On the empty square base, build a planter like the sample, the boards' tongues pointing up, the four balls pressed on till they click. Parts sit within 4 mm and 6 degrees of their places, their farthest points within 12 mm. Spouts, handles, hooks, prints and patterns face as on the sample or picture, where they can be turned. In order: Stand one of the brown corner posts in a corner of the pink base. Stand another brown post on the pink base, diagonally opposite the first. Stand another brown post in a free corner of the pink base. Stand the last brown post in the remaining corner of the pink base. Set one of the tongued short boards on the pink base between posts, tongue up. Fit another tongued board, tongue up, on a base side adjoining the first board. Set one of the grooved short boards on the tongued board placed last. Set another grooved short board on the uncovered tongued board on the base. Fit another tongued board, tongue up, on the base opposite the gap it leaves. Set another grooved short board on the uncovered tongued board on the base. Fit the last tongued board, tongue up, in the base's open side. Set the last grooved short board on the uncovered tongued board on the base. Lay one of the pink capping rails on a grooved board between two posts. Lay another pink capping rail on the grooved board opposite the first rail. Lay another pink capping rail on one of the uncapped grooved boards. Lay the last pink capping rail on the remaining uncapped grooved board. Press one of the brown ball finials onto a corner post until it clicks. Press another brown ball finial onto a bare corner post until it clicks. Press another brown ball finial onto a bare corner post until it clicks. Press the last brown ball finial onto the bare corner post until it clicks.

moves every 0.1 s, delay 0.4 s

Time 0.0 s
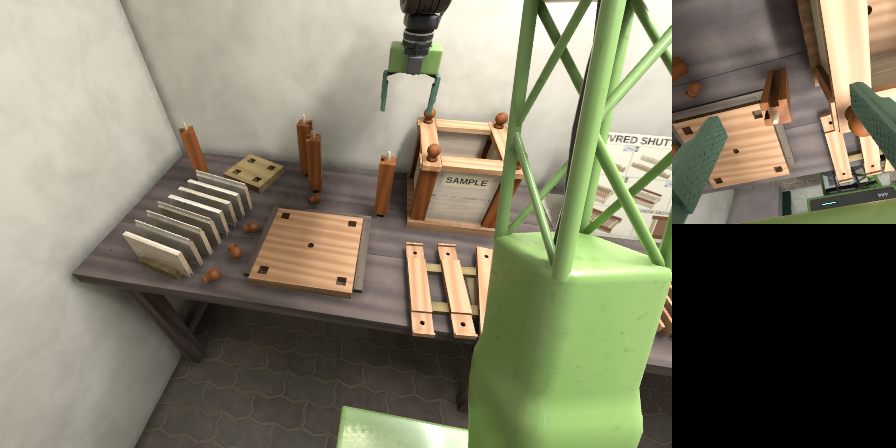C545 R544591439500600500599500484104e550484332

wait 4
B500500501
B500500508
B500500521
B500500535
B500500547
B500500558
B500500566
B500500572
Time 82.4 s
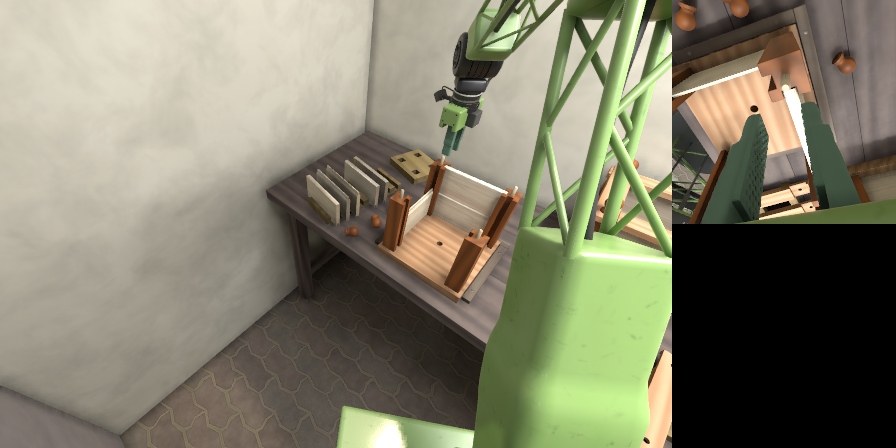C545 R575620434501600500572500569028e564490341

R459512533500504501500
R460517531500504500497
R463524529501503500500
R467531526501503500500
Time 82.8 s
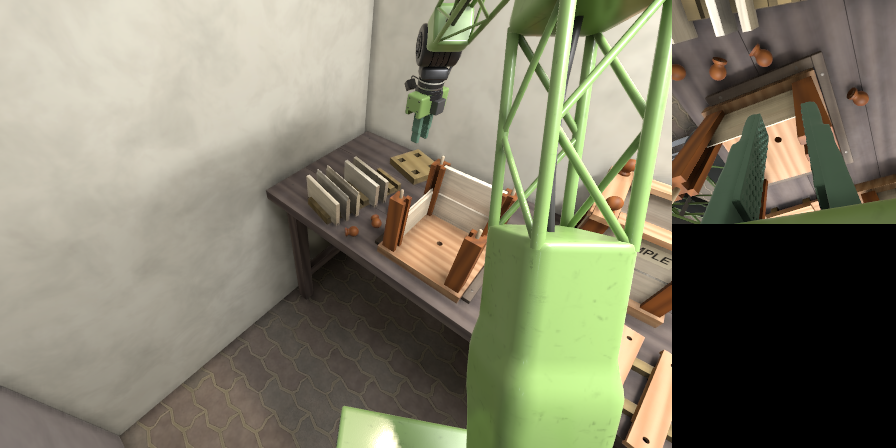C545 R556619449500600500577500564028e555496351

R474540521500503500500
R480546516500502501500
R487545511
R493541506501501500500
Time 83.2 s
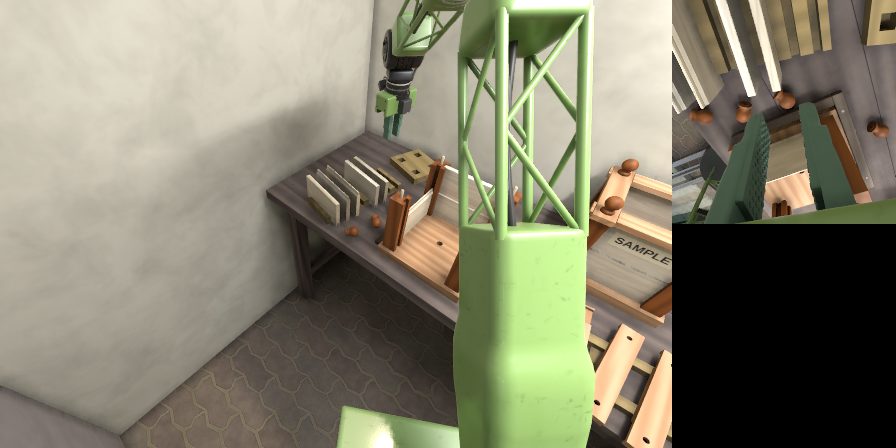C545 R539626462500600500580500560025e546505363

R496530503
R499519501
R500508500
hold
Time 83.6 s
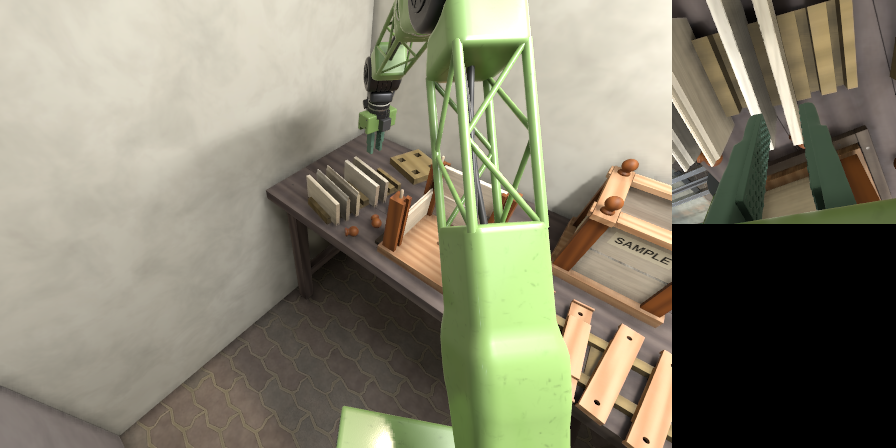C545 R530645469500600500582501557025e541517375

hold
hold
R500506500
R500514500
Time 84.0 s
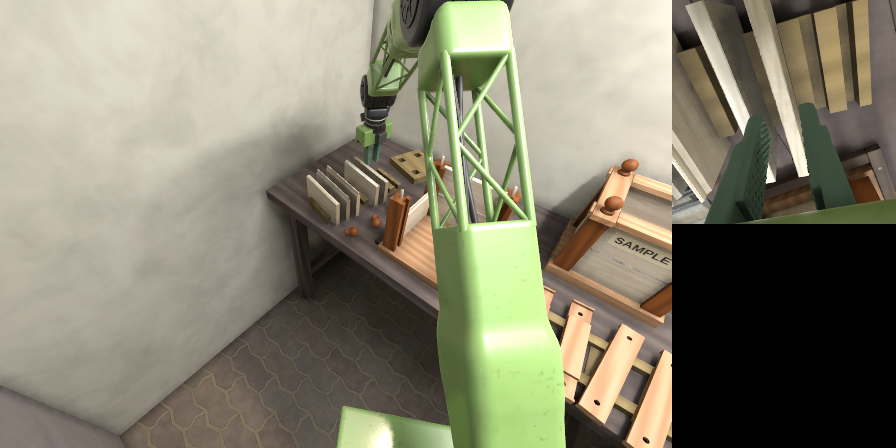C545 R529654470500600500582500557025e539521379

R500524500
R500529500
R500525500
R500517500
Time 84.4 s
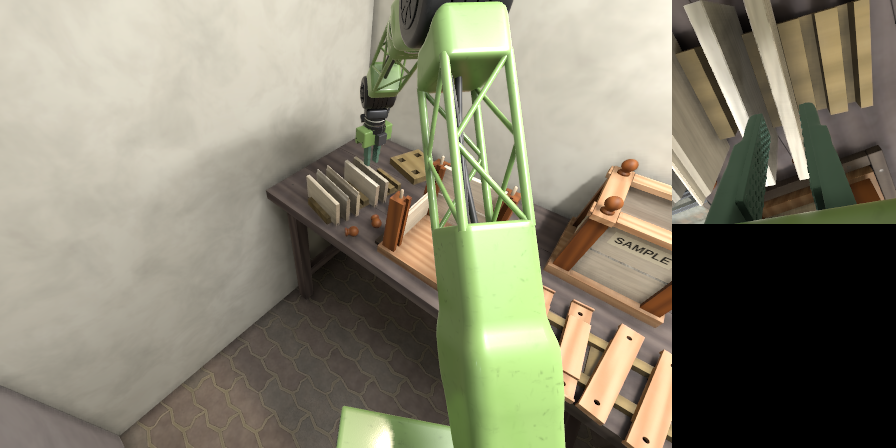C545 R529656470500600500582500557025e539521379

R500508500
hold
hold
R500499500500500500475
